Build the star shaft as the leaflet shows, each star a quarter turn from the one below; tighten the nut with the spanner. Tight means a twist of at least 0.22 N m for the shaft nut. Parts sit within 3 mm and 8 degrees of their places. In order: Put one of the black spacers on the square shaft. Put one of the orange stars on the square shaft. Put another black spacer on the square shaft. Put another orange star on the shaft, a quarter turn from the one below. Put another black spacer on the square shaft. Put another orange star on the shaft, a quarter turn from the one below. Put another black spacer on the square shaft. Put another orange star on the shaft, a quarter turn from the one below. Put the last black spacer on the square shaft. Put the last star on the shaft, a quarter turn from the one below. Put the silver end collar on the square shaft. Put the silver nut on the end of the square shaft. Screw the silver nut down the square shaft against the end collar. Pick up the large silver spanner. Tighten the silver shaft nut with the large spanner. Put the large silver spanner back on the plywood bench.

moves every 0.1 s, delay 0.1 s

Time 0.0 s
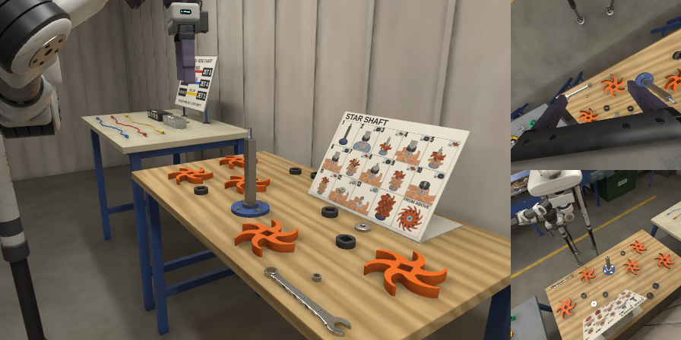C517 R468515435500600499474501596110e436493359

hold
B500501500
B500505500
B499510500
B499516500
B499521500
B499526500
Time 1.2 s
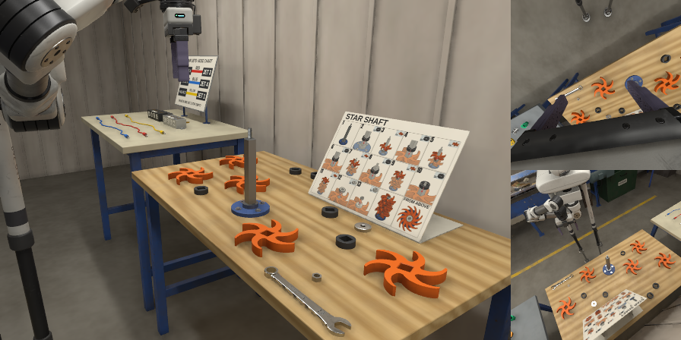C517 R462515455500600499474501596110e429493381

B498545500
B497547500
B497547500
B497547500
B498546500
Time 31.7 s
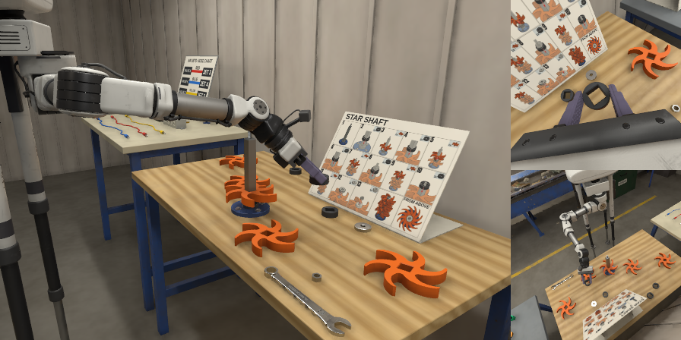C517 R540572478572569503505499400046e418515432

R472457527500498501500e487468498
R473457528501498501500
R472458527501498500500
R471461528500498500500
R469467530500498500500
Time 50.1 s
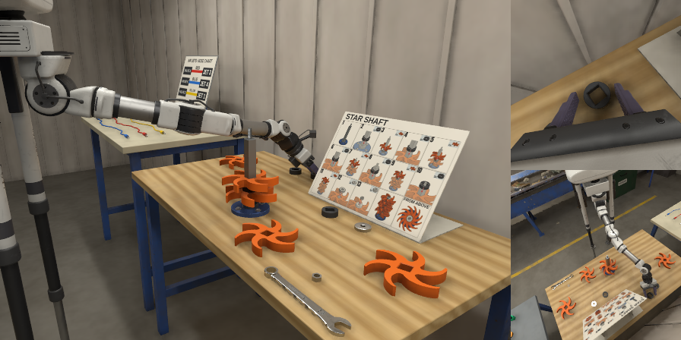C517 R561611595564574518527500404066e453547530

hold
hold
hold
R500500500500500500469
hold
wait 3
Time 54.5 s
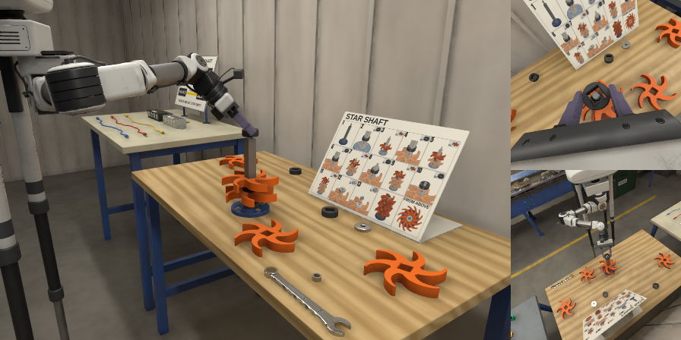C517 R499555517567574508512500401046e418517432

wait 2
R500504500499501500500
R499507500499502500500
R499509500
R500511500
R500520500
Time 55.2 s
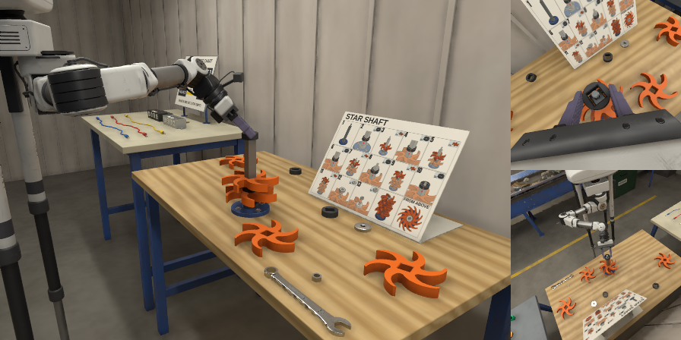C517 R499558517567574507510499401046e418518432

R500529500
R500539500
R500543500
R500543500e500522500
R500540500
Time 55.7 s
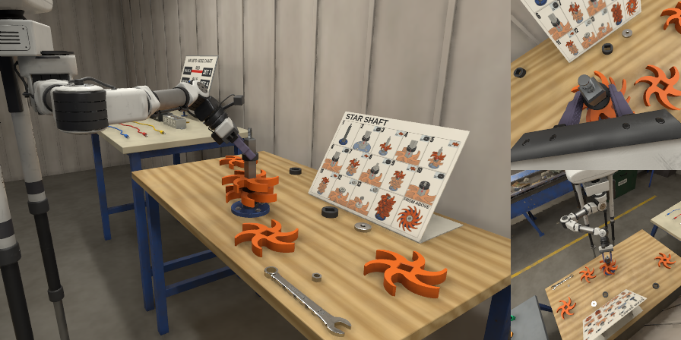C517 R499575517567574507511499401046e419527432

R500530500
R500520500
R500509500
R500503500
hold
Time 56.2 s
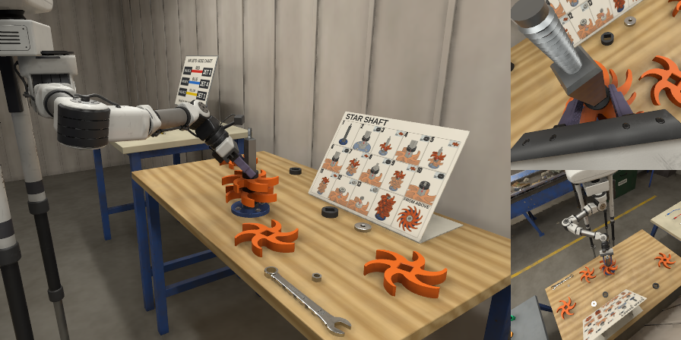C517 R499586517567574507511500401046e419534432

hold
R500500500500500500520
hold
hold
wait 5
R495497499
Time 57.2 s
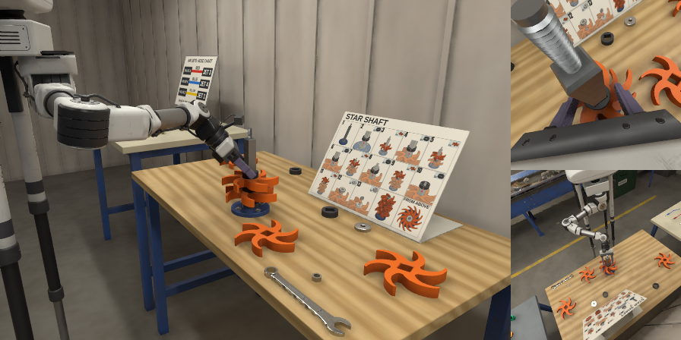C517 R499586517567574507511500401066e419534432

R486490498
R476483502
R469481509500499501500
R470486523500497502500e507490503
R477495539500495502500e524494516
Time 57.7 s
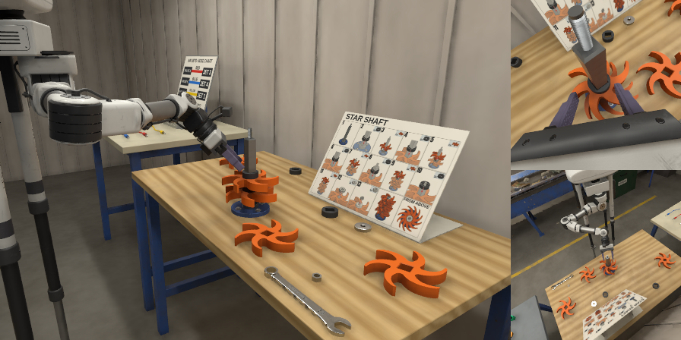C517 R488579520566575508512500401066e417530431

R484503553500494502500
R488508558500493502500
R489509559500493503500
R489509558499493503500
R489508558499494502500
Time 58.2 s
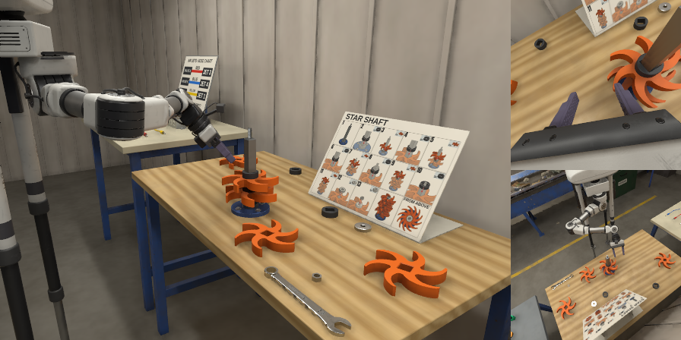C517 R482581545562577514522500402066e433532444

R489508558499494502500
R489509559500493502500e530503551
R489508558500493502500e525504552
R489508558500493502500e521506552
R489508558499493503500e518507554
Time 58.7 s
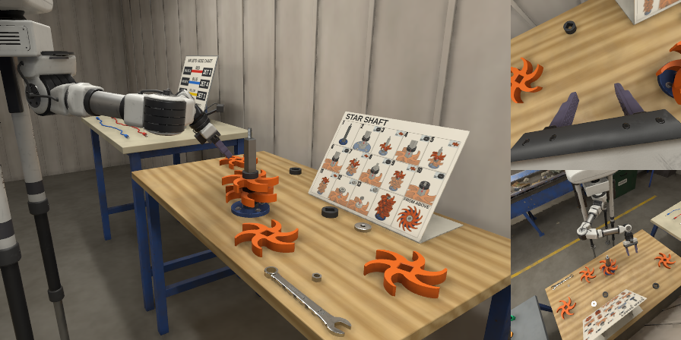C517 R476586577557580520534500406066e452536475

R489510558499493503500e515506553
R490508557499493502500e511505554
R489508557500493502500e507505552
R489508558500493502500e504505553
R489508558500493502500e501504554
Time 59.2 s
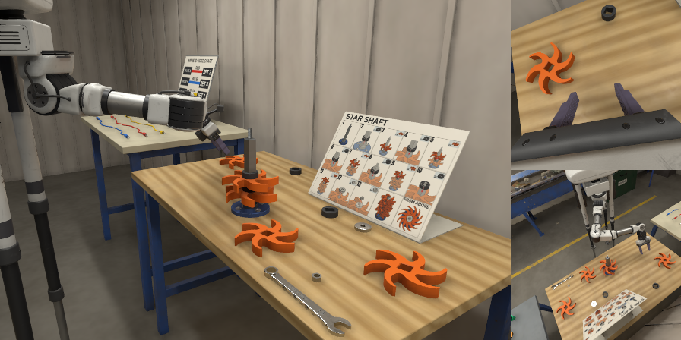C517 R471590606551582525545500411066e457538501

R489508557499493502500e498504553
R489508557499493502500e495503552
R489508557499493502500e492502552
R490508552500494502500
R492506543500495501500
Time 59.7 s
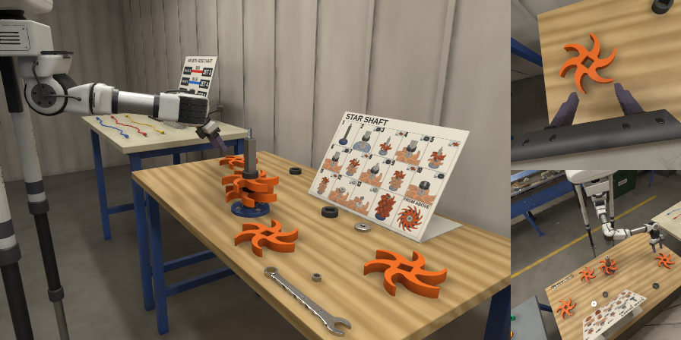C517 R466594631545585528554499416066e456539523

R495504528500497501500
hold
hold
hold
R501500500
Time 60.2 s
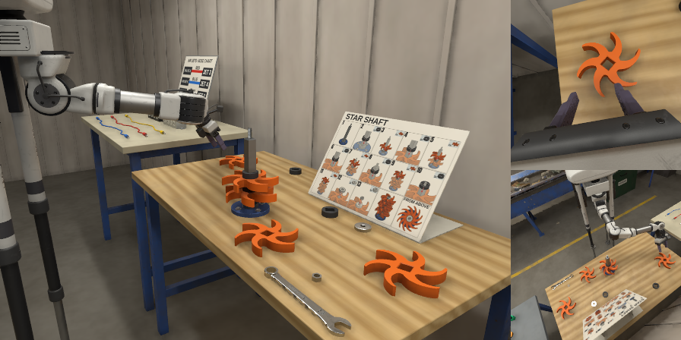C517 R465595641543585530557500418066e453540534

R501501501500500500463
R503506502
R505512504
R507516505
R507517505501500499500
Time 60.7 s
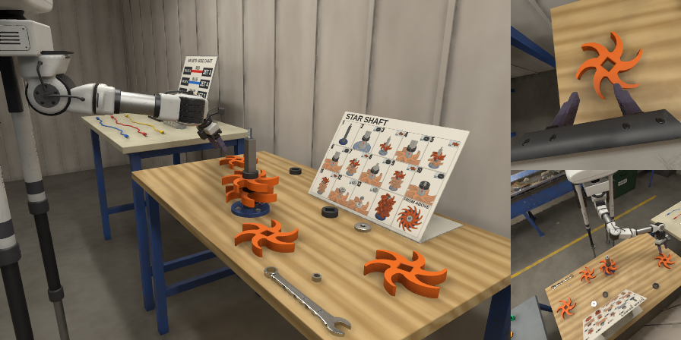C517 R466599642543585530557500418055e453541535

R507517504
R505517503
R504517503
R502517502
R501516501
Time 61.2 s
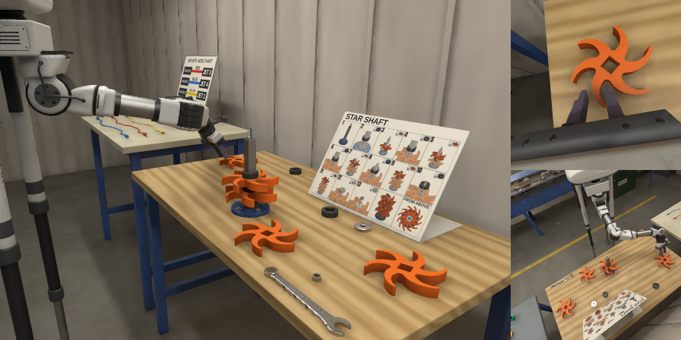C517 R469608644544585530557500418029e451546537

R500515500
R500511500
hold
hold
hold
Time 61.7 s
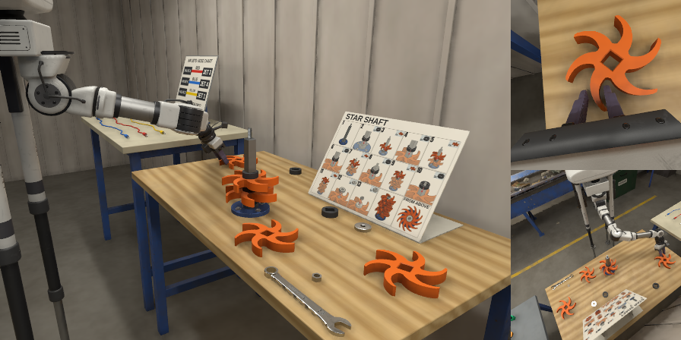C517 R469612644544585530557500418029e450548537

hold
R500500500500500500471
hold
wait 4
R501497499
R501486498
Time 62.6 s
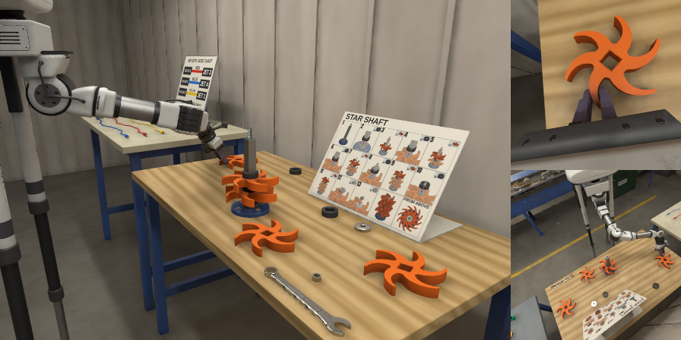C517 R469612644544585530557500418015e450548537

R501471495
R502460487500502500500
R503455477499504500500
R506456465499506500500
R507459457500507499500
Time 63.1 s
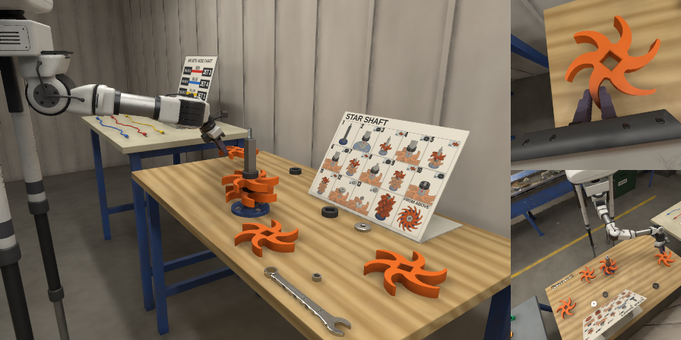C517 R470599639544585529555500416015e453542532

R508462452500508499500
R508462452500508500500
R508462452500508500500
R509462452500509500500
R508461452499509500500
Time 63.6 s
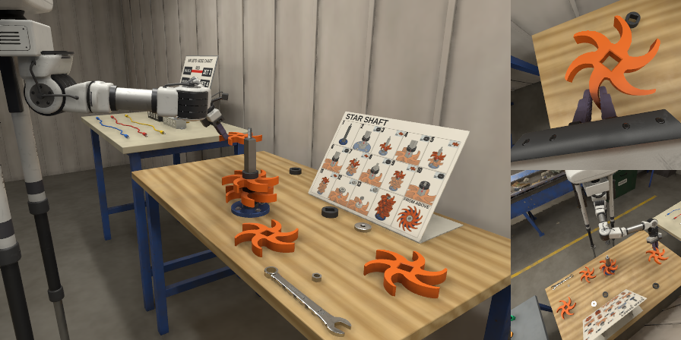C517 R473579617548585523543501410015e458533513

R508461452499508500500
R508461451500508499500
R508462451500508499500
R508463451500509500500
R508465451499509500500
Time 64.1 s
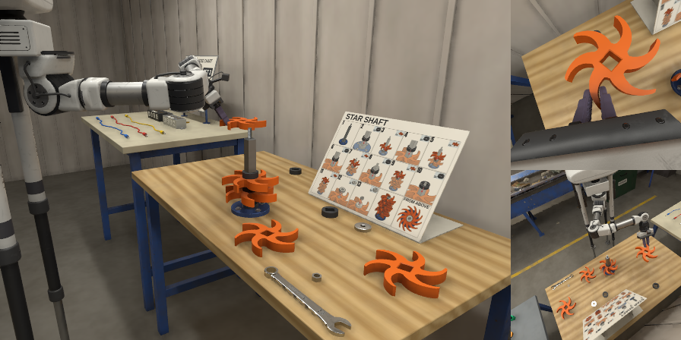C517 R477560593551585516530500405015e457524494

R508468449499509500500
R508473448500508500500e485476457
R509479447500509500500e481473453
R509485447500509499500
R508492448499509499500
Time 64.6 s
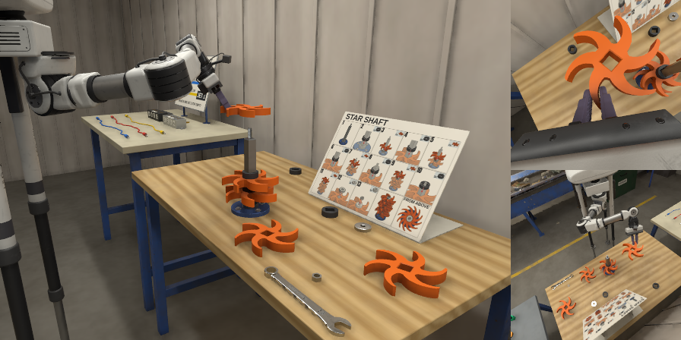C517 R481546568552585509516501401015e451514473

R508497448500509500500
R508501449500509500500
R508502449500509500500
R507503450499508499500
R507505452499508500500
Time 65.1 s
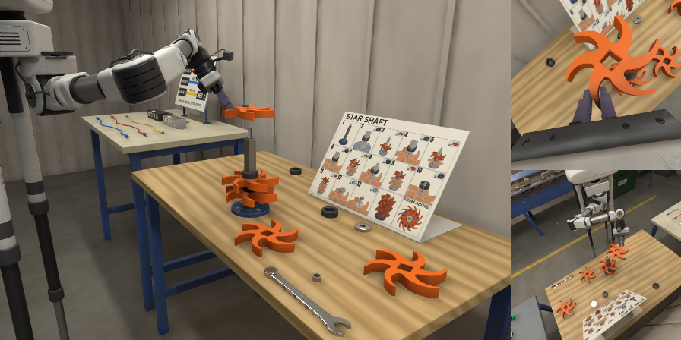C517 R484545542553585501501501400015e440515454

R505510465499506500500
R503516478500504500500
R501522491
R500525497499501499500
R500519500
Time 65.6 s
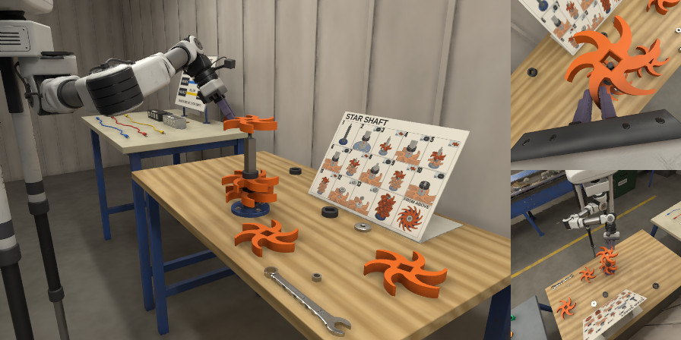C517 R486552526553585496492501400015e432521443

R500510500
R500502500500500500500
hold
hold
hold
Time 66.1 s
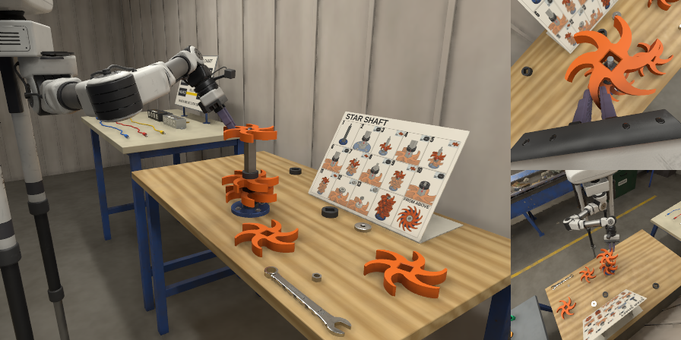C517 R486556527553585495491500400015e432522443

R500502500
R500505500500499499500
R500507500
R500507499
R500510500
R500516500
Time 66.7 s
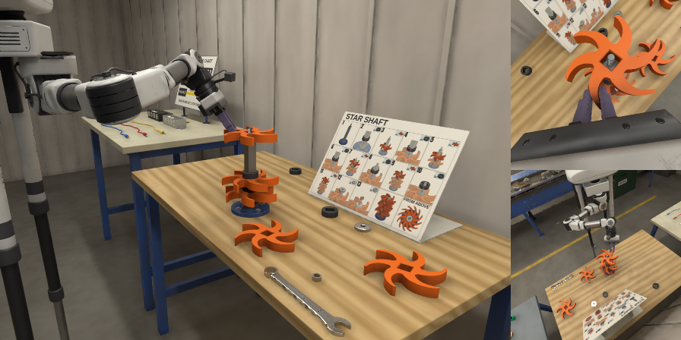C517 R486559526553585496492500400015e431523442

R500527500
R500537500
R500541500
R500538500
R500529500
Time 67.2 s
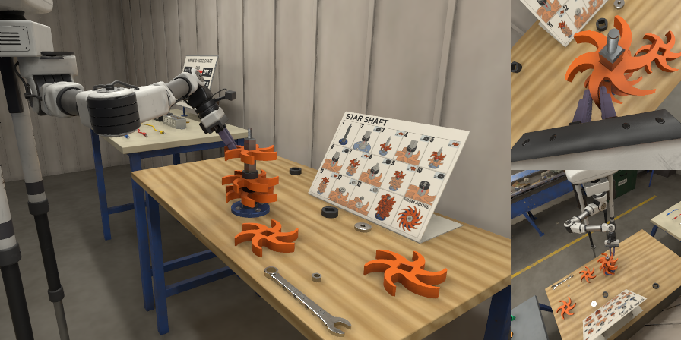C517 R486573526553585496492500400015e431531442

R500519500
R500508499
hold
hold
R500500500
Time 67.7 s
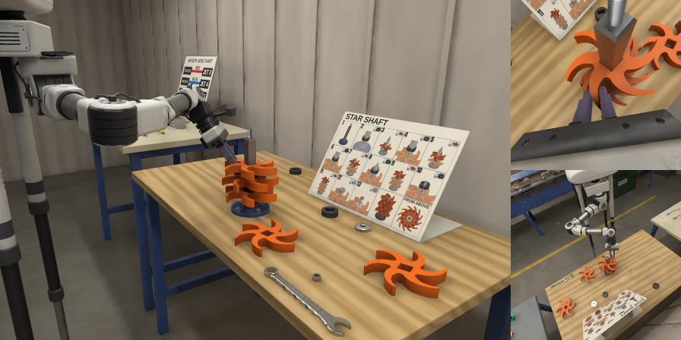C517 R486582526553585496493500400015e430535441

hold
R500500500499500500515
R500500500500500500514
hold
hold
hold
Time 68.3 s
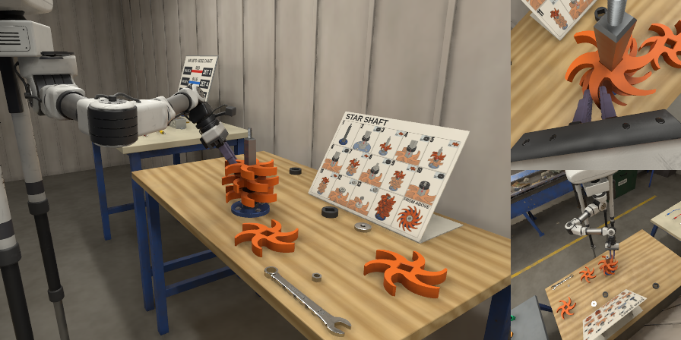C517 R486582526553585496492500400019e430535441

hold
R498494500
R495483501
R490476508499499500500
R484477521499497499500
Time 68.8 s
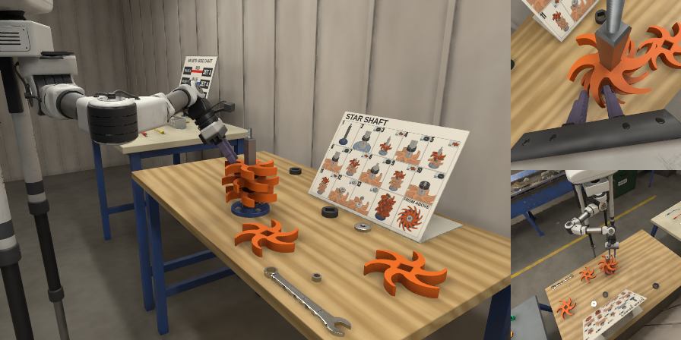C517 R485578527553584496492500400029e430534441

R481489534499495498500
R482505544500494497500
R489517550500493497500
R498521554500493497500
R508519554500494497500
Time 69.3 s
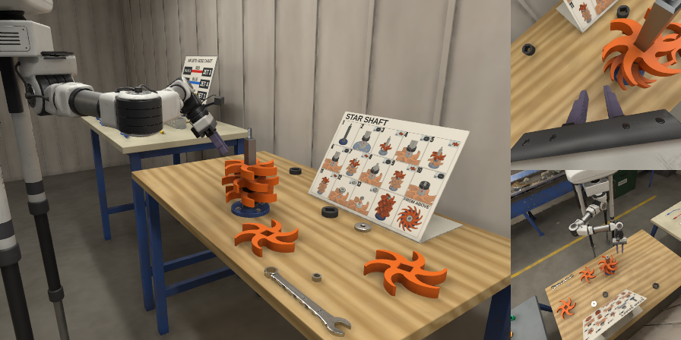C517 R478577546557582501502499400029e440532453

R515517553500494497500
R521515551501495497500
R524515551501495497500
R527515549501495497500
R530515547501494497500
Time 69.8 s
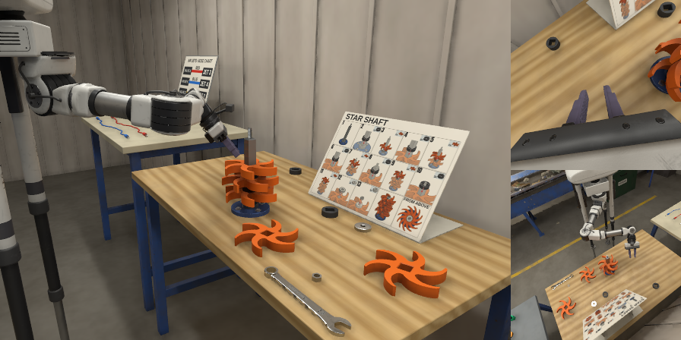C517 R487586572561579506511499401029e452536475

R534514544501495498500
R538514542501495498500
R541514538501495497500
R544513534501495497500
R547512530501495497500
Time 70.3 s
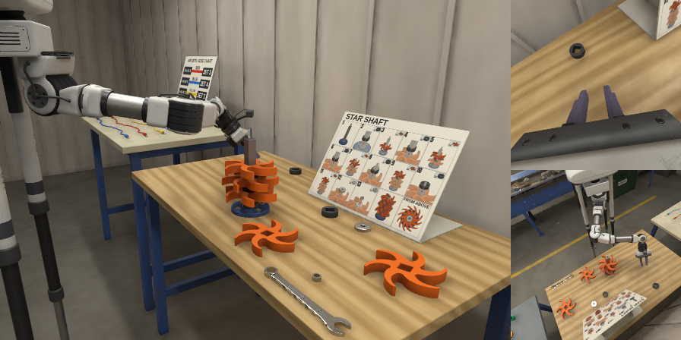C517 R505593593563577512519499402029e457540495

R549512528501495498500
R545512524501495498500
R537509519501496498500
R525506512
R513502505
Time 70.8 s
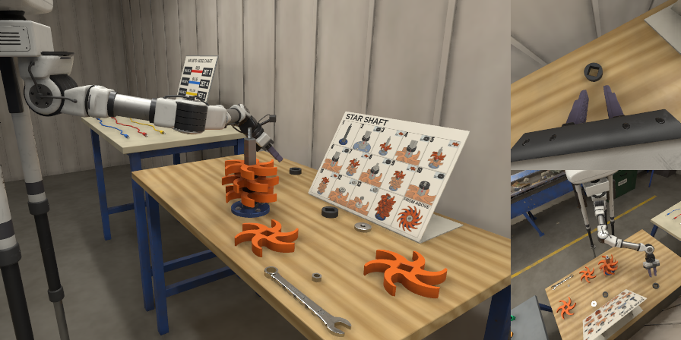C517 R526599605564575517526499404029e457542510

hold
hold
R501499499
hold
hold
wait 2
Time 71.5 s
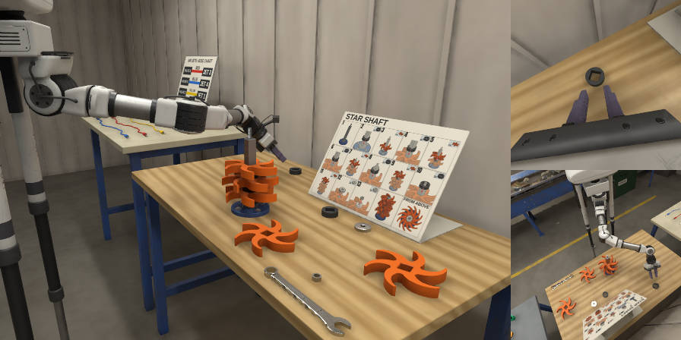C517 R528599606565574518527500404029e457543512

hold
R505504501500500500537
R510508503
R512511504
R512511504
R511511504
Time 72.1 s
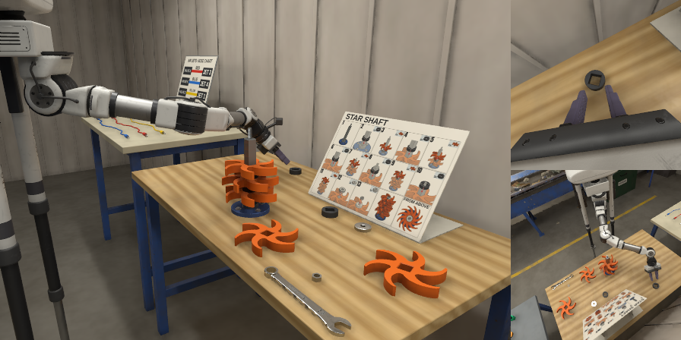C517 R532602607565574518527500404049e456544516

R511511503500499500500
R511510504
R512510503
R512510504
R511510504
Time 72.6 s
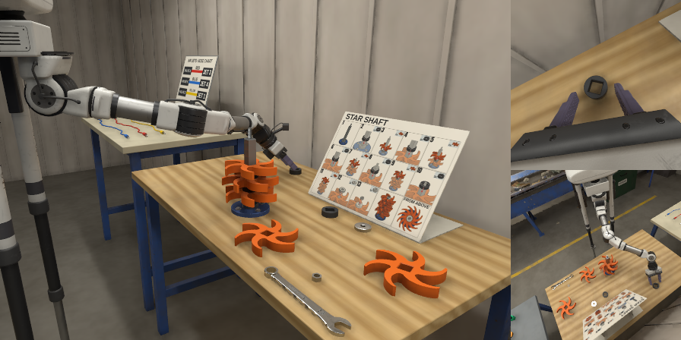C517 R538607609564574518527500404066e455546521

R511509503
R511508503
R507505501
R503502501
hold
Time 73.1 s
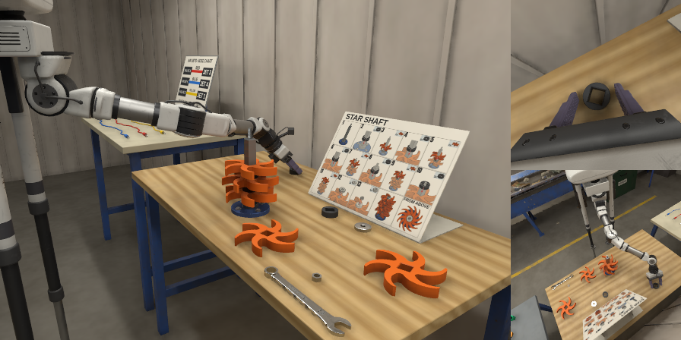C517 R542611610564574518527500404066e453548527

hold
hold
hold
R500500500500500500469
hold
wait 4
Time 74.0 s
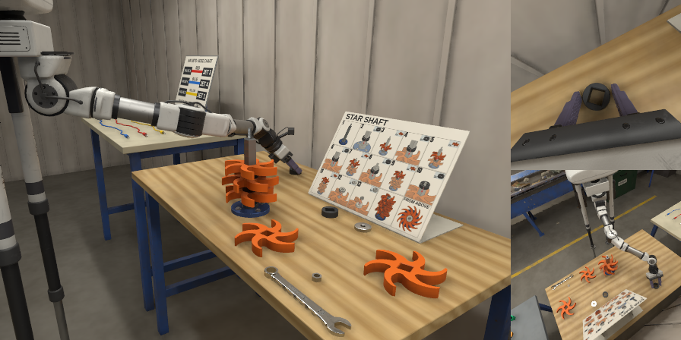C517 R543611610564574518527500404048e453548527

R500498500
R499486499
R498472496
R494460489501498500500
R490458480501495500500
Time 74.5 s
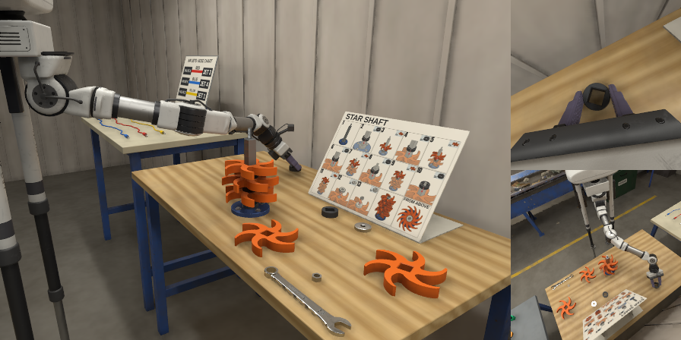C517 R542606610565574518527500404046e454546525

R487458469500493500500
R484461463500491500500e505480439
R482463459500490500500e501480438
R481464458500490501500e497480441
R481464458500490501500e493482444
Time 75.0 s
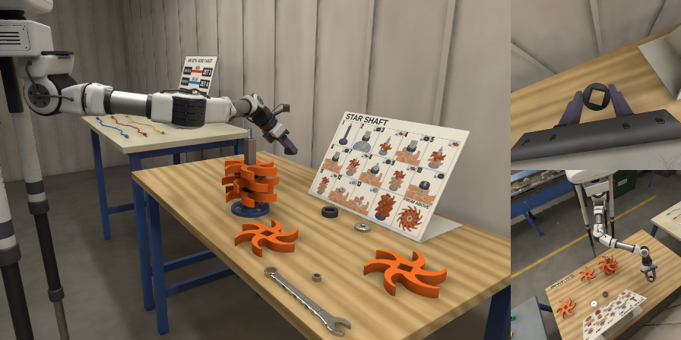C517 R535586595562574526539500408046e457536499

R481464458500490501500e489481445
R481463458500490500500
R481463458500490500500
R481463458500490500500
R481464458500490501500
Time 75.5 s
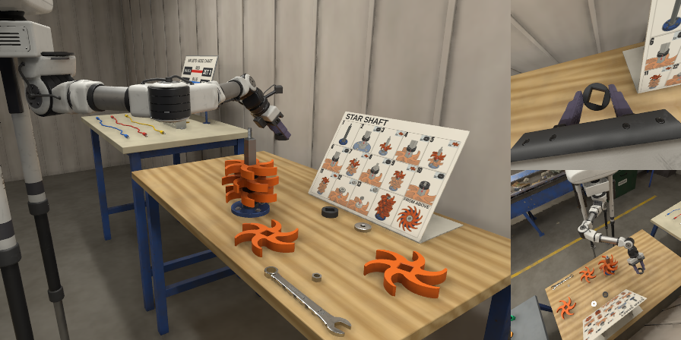C517 R525568574557574536554500416046e451527472

R480464458500490501500
R480463458500490500500
R480465458500490500500
R480467457500490500500
R480474456500489500500
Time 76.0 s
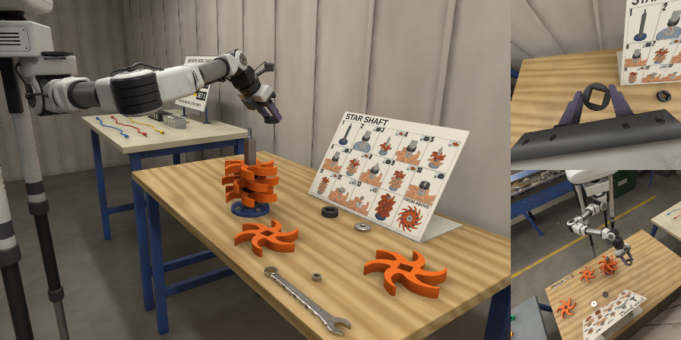C517 R515550553550574545567500426046e438521451

R479482454500489500500
R479492454500489501500
R480498455500489501500
R480504456500489501500
R481507459500490500500
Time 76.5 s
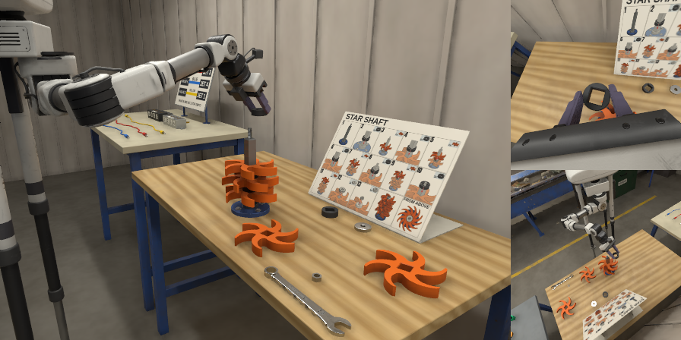C517 R504543529540574554580500440046e419526432

R486512469500493500500
R492517482500496500500
R497524493
R499527498
R500520500
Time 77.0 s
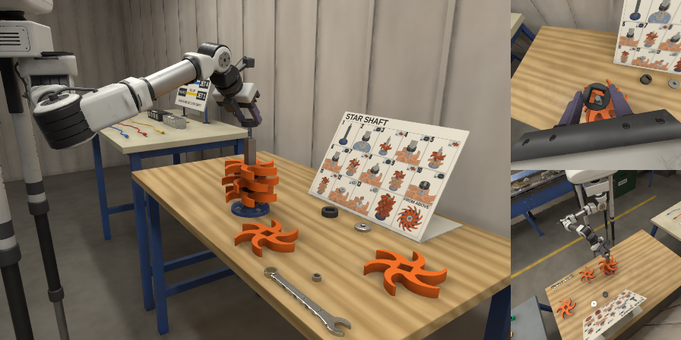C517 R498549518535574557585500448046e412533428

R500510499
hold
hold
hold
R501504501
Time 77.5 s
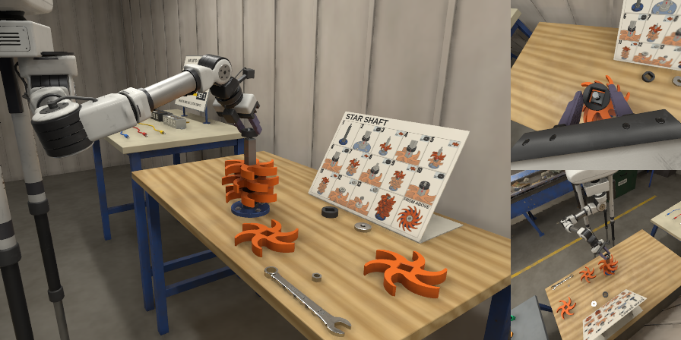C517 R498555518535574557585500448046e411536428

R501507501
R500509501
R500510500
R500519500
R500528500
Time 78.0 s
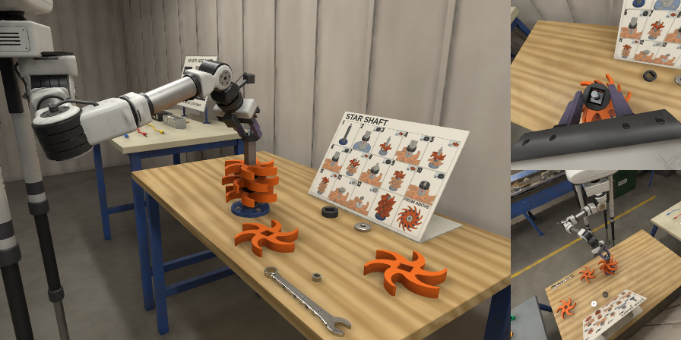C517 R498559518535574557585500448046e411538428

R500535500
R500535500
R500528500500500501500
R500519500
R500509500
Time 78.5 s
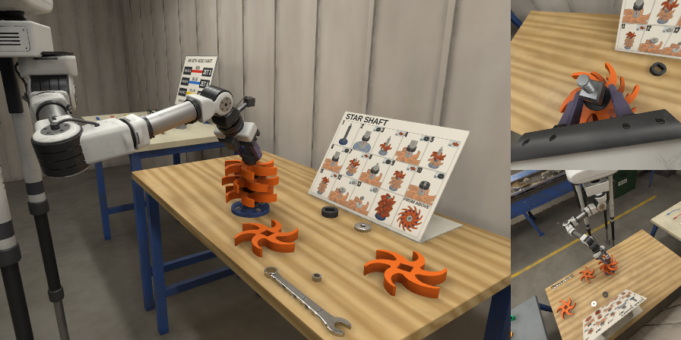C517 R498574519535574557585500448046e409546428

hold
hold
R500500500500500500520
hold
hold
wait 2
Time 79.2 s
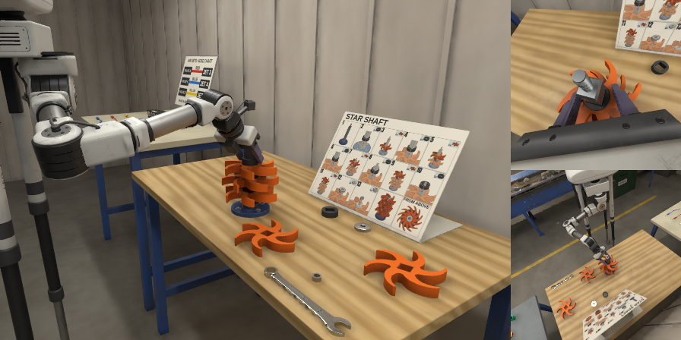C517 R498575519535574557585500448065e409547428

hold
R500499498
R496494492
R491487485
R487479480500500499500
R487474479
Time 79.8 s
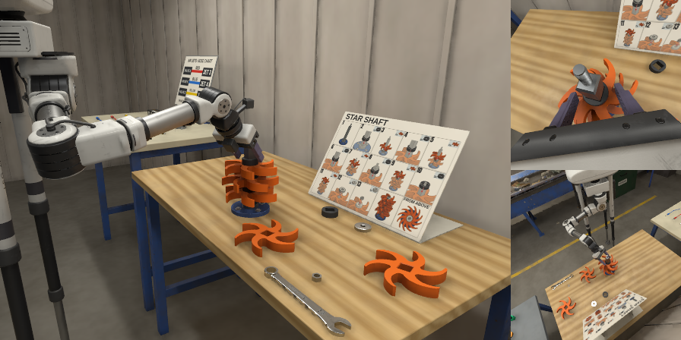C517 R497573516535574557585500448066e406546427

R489466482
R492459486
R495453493
R498451497
R500458500
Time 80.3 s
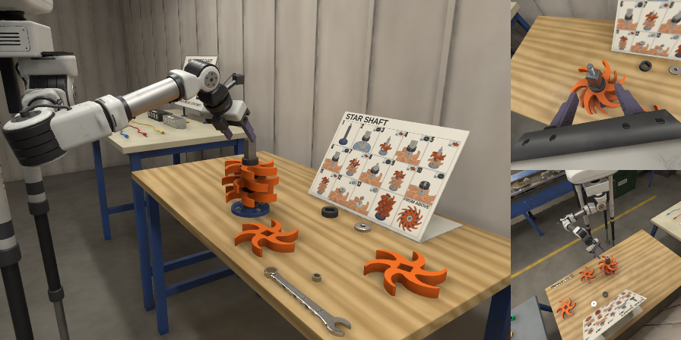C517 R492555508536574557585500447066e401538423

R500467500
R500482501
hold
hold
hold
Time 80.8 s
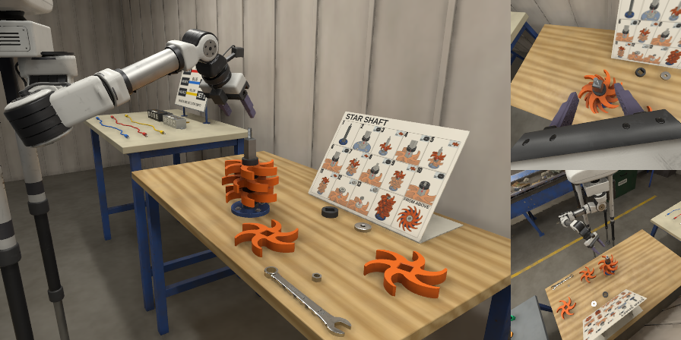C517 R492541508535574557585500448066e403530423

R500500500
B500498500
B500494500
B500488500
B500481500
B501475500
